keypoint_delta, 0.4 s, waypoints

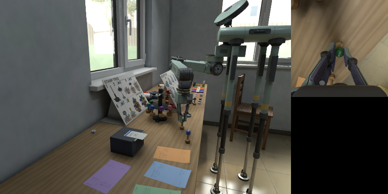R 209 369 942, 0 100 -1, 98 0 18, 19. Base. Camera 436, 0 25 97, 100 0 0

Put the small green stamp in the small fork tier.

R484368522519499504483499497 B500500500
